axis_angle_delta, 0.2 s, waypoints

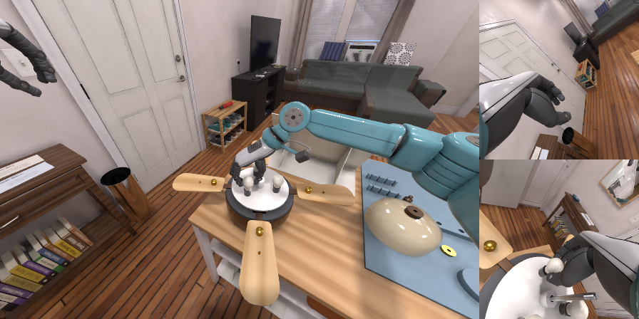R 505 -25 192, 0 1 -100, -3 100 1, 30, tips 15 23 125, 22 68 126, 4 68 126. L 507 388 466, 34 1 -94, -94 -5 -34, 26, tips 15 -26 124, 21 -68 125, 5 -68 125. Base. Head 0 39. Camera 173 0 544, 78 0 -63, 0 -100 0

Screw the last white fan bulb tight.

right position: 0.0 -0.1 0.0; rotation: -0.04 0.00 -1.00 13.5; gripper: 1.5; thumb: 0.1 0.4 -0.1; index: -0.1 -0.6 -0.2; middle: 0.0 -0.1 -0.1
left position: 0.0 0.0 0.0; gripper: 2.6; thumb: 0.0 0.0 0.0; index: 0.0 -0.1 0.0; middle: 0.0 0.1 0.0
base: 0.0 0.0 0.0
head: -0.1 0.1
